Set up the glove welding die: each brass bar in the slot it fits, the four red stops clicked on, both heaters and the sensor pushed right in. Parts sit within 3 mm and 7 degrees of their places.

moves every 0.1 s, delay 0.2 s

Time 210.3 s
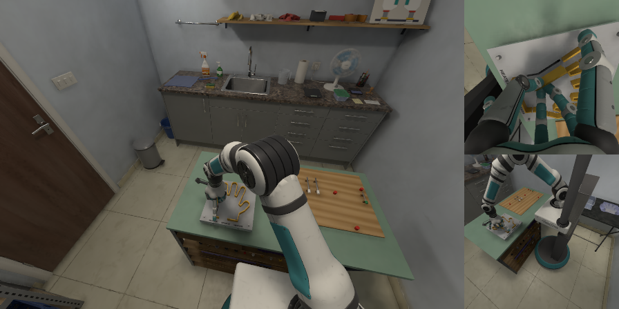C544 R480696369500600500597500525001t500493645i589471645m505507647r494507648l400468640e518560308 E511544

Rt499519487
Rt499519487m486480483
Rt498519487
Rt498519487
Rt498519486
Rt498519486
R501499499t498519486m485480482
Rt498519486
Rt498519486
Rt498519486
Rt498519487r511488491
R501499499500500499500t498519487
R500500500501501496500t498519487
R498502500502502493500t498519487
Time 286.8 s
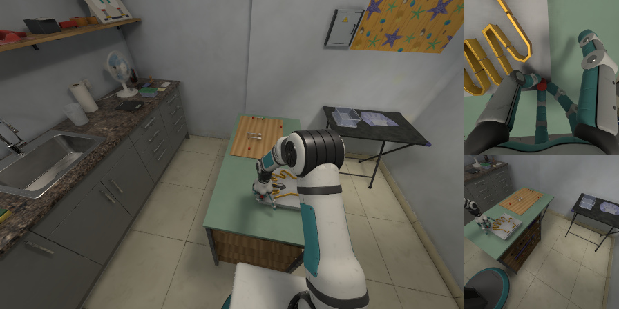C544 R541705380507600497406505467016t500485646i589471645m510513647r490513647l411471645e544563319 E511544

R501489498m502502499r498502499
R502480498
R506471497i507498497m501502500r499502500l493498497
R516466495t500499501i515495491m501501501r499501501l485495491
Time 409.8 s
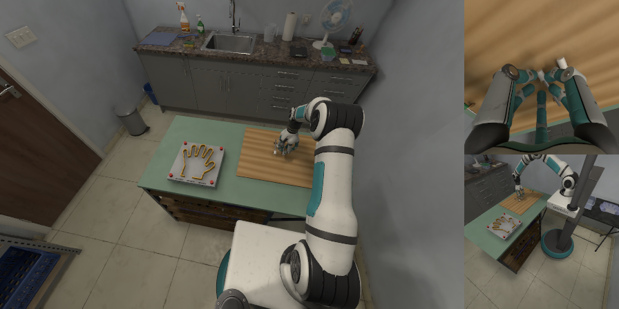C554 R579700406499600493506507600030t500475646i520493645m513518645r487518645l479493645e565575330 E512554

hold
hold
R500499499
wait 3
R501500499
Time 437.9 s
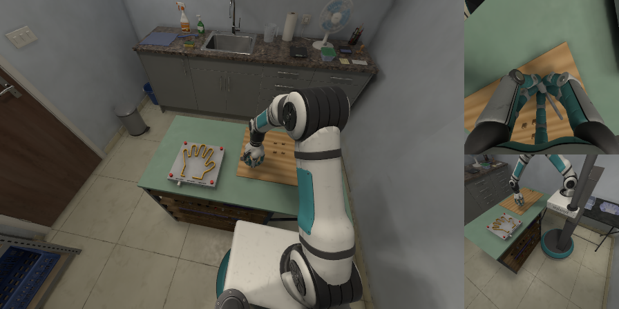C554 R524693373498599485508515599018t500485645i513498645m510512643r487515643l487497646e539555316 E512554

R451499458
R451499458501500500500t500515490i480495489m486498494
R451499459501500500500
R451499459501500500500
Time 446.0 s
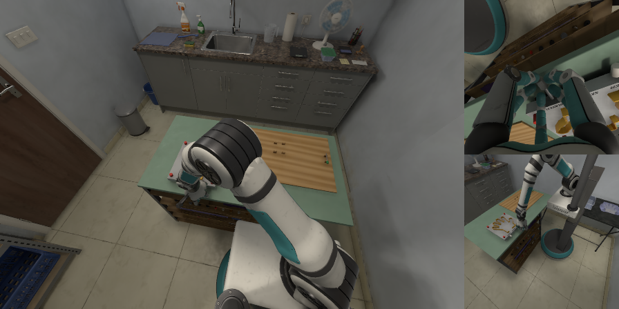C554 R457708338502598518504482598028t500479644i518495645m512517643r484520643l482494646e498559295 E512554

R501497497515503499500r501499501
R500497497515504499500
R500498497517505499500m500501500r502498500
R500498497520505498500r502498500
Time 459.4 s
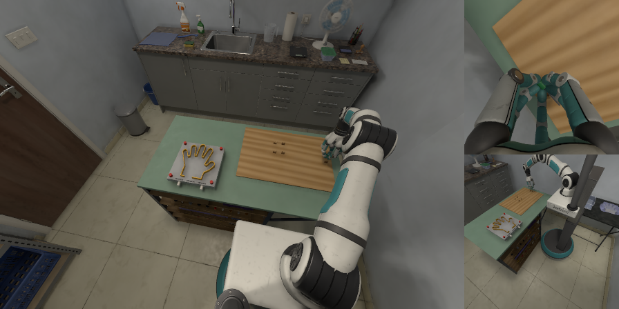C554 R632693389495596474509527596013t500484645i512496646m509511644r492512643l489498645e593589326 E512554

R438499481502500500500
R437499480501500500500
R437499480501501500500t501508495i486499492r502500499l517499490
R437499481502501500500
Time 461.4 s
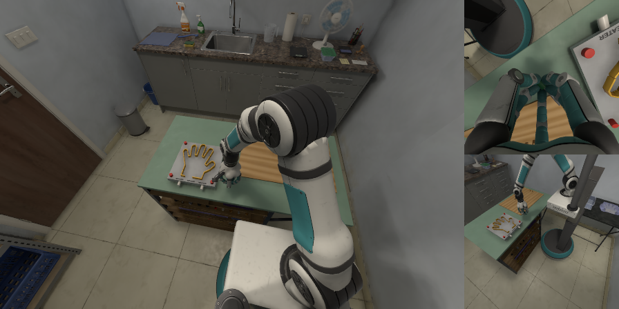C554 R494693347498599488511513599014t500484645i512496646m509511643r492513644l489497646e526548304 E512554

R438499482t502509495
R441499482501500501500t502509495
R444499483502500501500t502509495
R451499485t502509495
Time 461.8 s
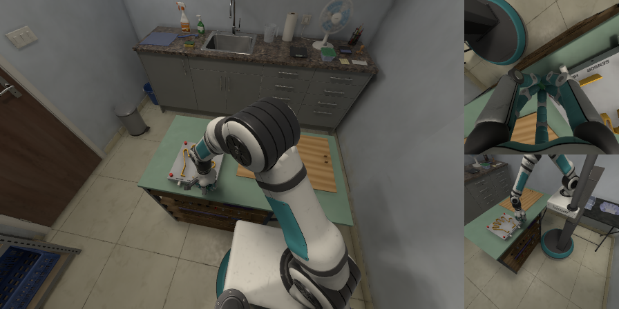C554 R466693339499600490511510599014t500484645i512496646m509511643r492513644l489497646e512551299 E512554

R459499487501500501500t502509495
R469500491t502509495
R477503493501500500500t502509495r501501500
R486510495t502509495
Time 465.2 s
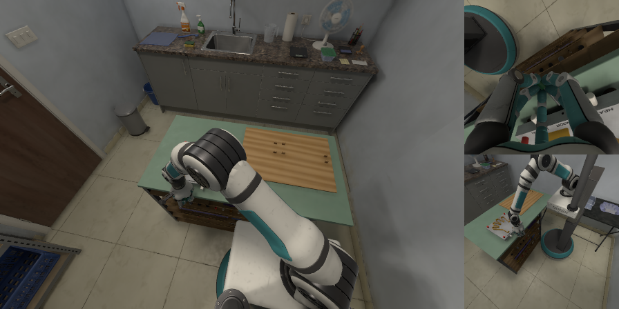C554 R440710333499600494513506599014t500484645i512496646m509511643r491513644l489497646e492568298 E512554

R502498507502503500500t502509495
R502498505t502509495
R501498502501501500500t502509495
Rt502509495
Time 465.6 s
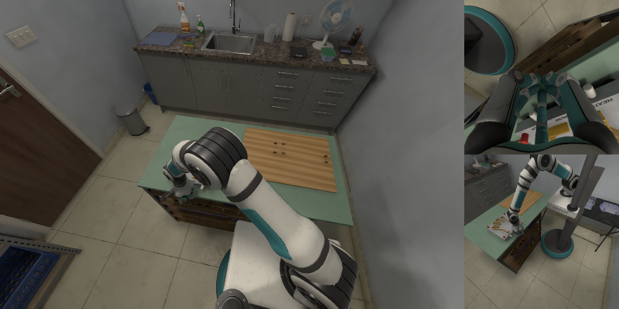C554 R441710337499600497518504598014t500484645i512496646m509511643r491513644l489497646e493568299 E512554

Rt502509495
Rt502509495
Rt502509495
Rt502509495i484498492
R501499500t502509495
Rt502509495
R501499501t502509495
R501499502t502509495
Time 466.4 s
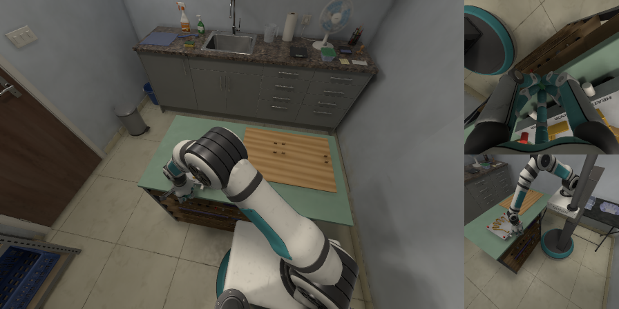C554 R441710337499600497519503598014t500484645i512496646m509511643r491513644l489497646e493568299 E512554

R501499502t502509495i484498491
R502499502t502509495
R502499502t502509495
Rt502509495
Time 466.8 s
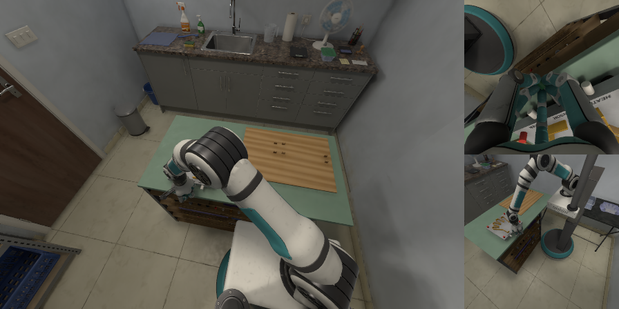C554 R441710338499600497519503598014t500484645i512496646m509511643r491513644l489497646e493568300 E512554

Rt502509495
Rt502509495r500501500
Rt502509495
Rt502509495
R501499501t502509495
R501499502t502509495r501500500
R501499502t502509495
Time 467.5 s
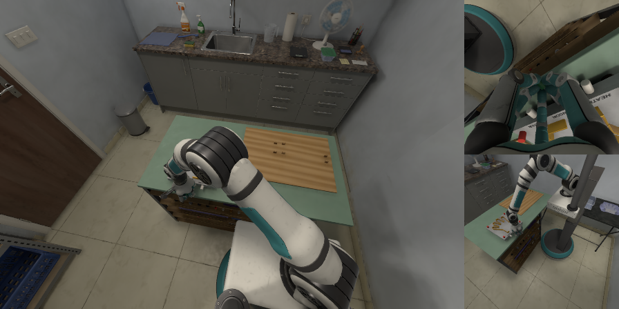C554 R441710339499600497519503598015t500484645i512496646m509511643r491514644l489497646e493569300 E512554

R501498502t502509495
Rt502509495
R501499499t502509495
Rt502509495
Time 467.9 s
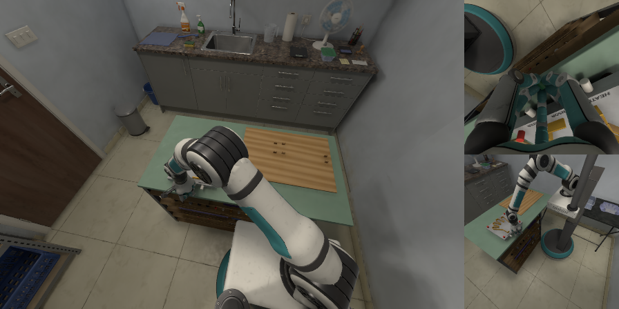C554 R441710340499600497519503598015t500484645i512496646m509511643r491514645l489497646e494569301 E512554

Rt502509495
R501499500t502514491i474502482m491487490r505492495l524500484
R502498503t502522485i465506470m485479480r512483487l533503473
R502498504500499500500t502523484i464506469m484478479r512483486l534503471
R502499505t502522484r511486488l535503471
R502499504500499500500t501513492i478504485m491487490r506493494l521503486
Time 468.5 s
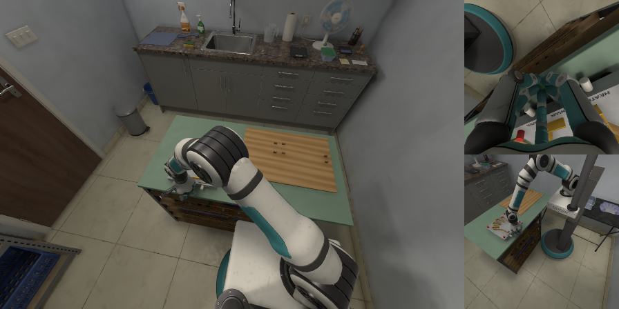C554 R442710341499600497518503598012t500484645i511496645m508510643r492511643l489497645e494569301 E512554

R502498502t500501499i498500499m499499499r500499500l502500499
Rt500499500i501500500m501500500r499501500l499500500
Rm501501500
Rt500499500r500501500l500500499
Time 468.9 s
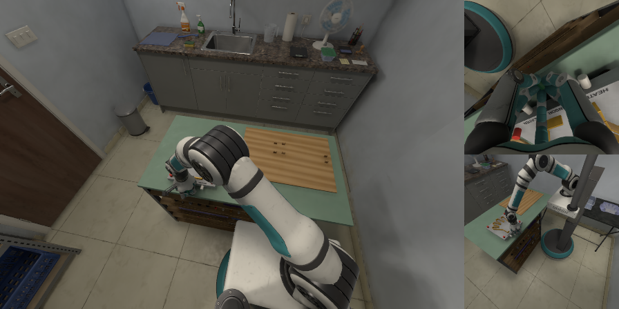C554 R442710342499600497517503599012t500484645i512497646m508510643r492511643l489497646e494569302 E512554

Ri500499500m500501500r500501500l500499500
R501499499503500499500t500498499i502499499m501502499r499503500l498499499
R501498498509500498500r498503500
R500496497514501497500t500499500i502499499m501502500r499502500l498499500
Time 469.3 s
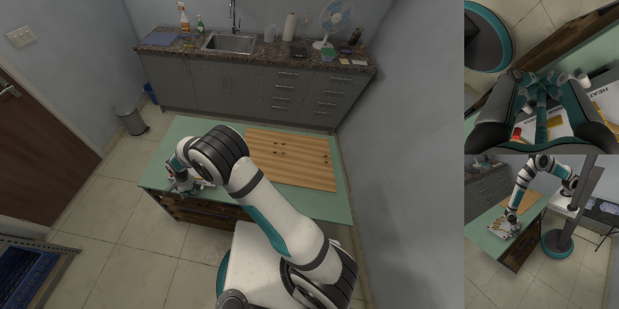C554 R442710343499600497517503599016t500482645i514496646m510512643r491512643l487497646e494569302 E512554

R500495496517501497500t500499501i503499501m501502502r499501501l497498501
R500496496519500497500t500499502i505498501m502503503r499502502l494497501
R500496496520500496500t500498501i505498501m502503503r498503502
R500497495520501496500t500498501m501503502r498503502l495498501
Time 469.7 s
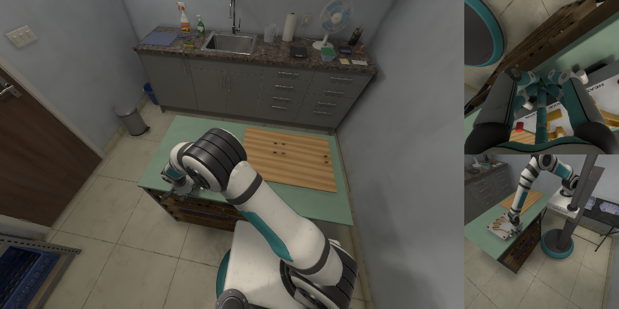C554 R442709342503599516518484597021t500480645i516495645m511514643r490514643l485496645e492566296 E512554

R500497495521501496500
R500497495522500496500m501502501
R499498496522500496500
R500498499518500497500
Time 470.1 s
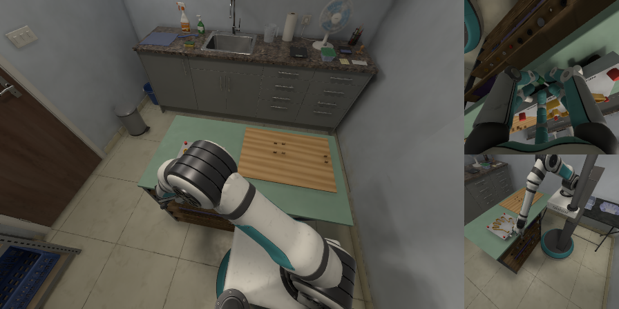C554 R442707342509589544516455588027t500478646i521493646m512517646r488517646l479493646e487566288 E512554

R501498502512500498500
R503498507506500499500
R504500512
R504500514
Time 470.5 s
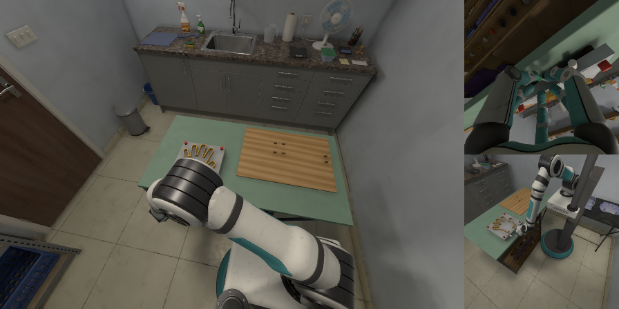C554 R442706342513574566513433573028t500478646i521493646m513518646r487518646l479493647e482571282 E512554

R503499513
R503498512
R503499510
R503499507
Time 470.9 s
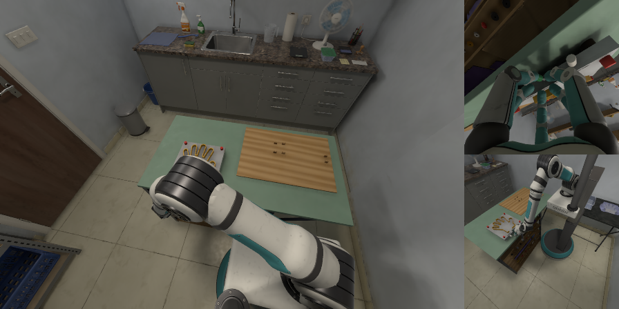C554 R443706348513573567513432572028t500478646i521493646m513518646r487518646l479493647e482572285 E512554

R502499505
R501499503
hold
R501499500
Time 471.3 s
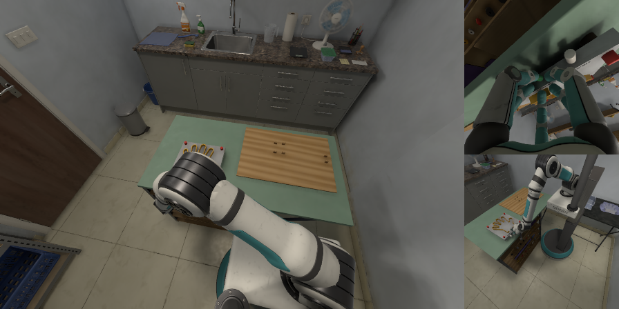C554 R444706351513573567513432572028t500478646i521493646m513518646r487518646l479493647e483572287 E512554

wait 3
R501499498
R500497496
R500494496
R501489498
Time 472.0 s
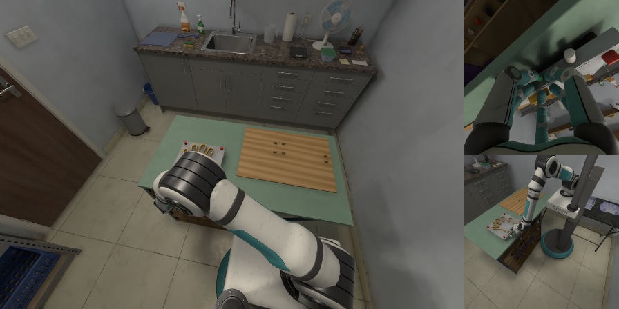C554 R444706351513573567513432572028t500477646i521493646m513518646r487518646l479493647e483572287 E512554

R502480500
R502472500
R501466500498501501500
R501465500495501501500
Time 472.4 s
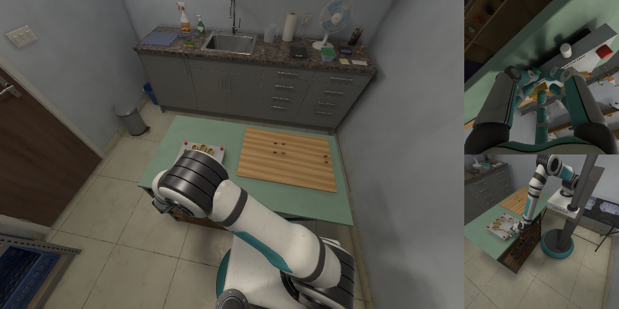C554 R444701351513573567513432572028t500478646i521493646m513518646r487518646l479493647e485568286 E512554

R501465501490500502500
R501465502484500503500
R502464503481500503500
R502465503479500504500
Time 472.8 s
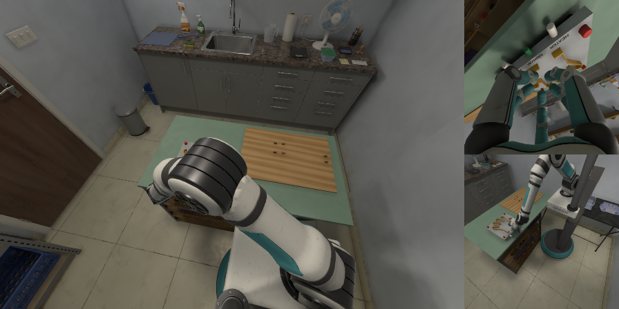C554 R443686351511579560515439577028t500478646i521493646m513518646r487518646l479493647e493557284 E512554

R501471503479500504500
R500478503479500504500
R500488503481500504500
R501495503483500503500
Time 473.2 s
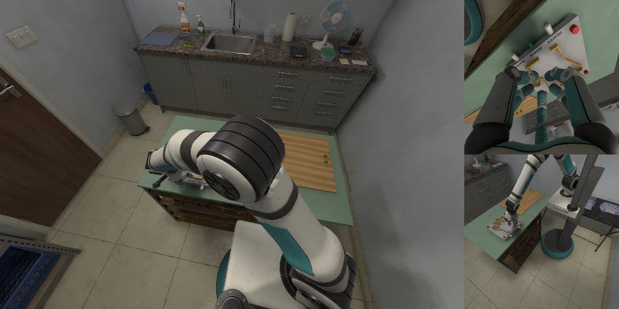C554 R444672351507594534517465592028t500478646i521493646m513518646r487518646l479493647e505548286 E512554

R501499502486500503500
R500499501489500503500
R501499500492500502500
R502499499495501501500
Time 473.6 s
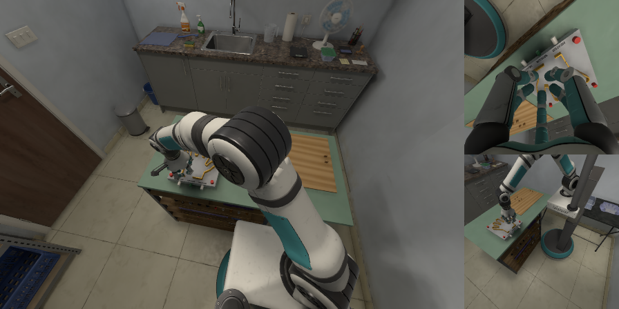C554 R443670352502600509518490598028t500478646i521493646m513518646r487518646l479493647e507549291 E512554

R501499499497501500500
R501499499
hold
hold
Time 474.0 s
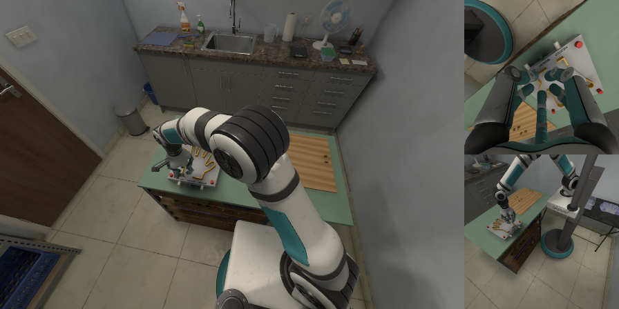C554 R443669352500600500519500598028t500478646i521493646m513518646r487518646l479493647e507551294 E512554

R501499499
hold
hold
hold
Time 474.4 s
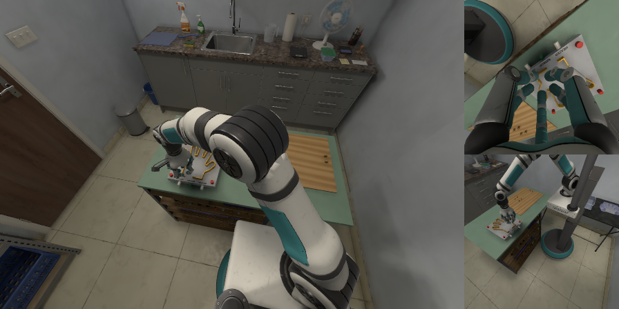C554 R443669352500600500519500598028t500478646i521493646m513518646r487518646l479493647e507551294 E512554

hold
hold
hold
hold
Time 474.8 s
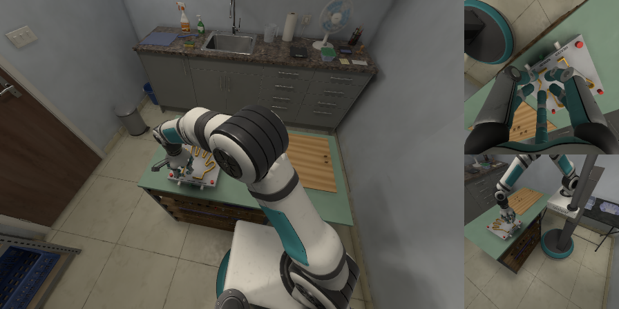C554 R443670352500600500519500598028t500478646i521493646m513518646r487518646l479493647e507551294 E512554

done
